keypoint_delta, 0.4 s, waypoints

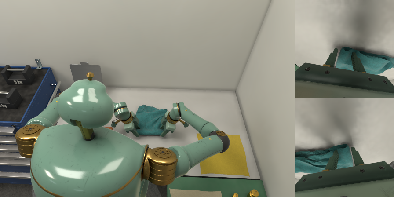R 75 1104 757, -38 92 0, 0 0 -100, 41. L -71 1106 759, 38 92 -1, 2 0 100, 43. Base. Camera 1131, -1 74 68, 100 1 0

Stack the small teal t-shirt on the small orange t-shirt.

R498506500 L502504500 B500500500
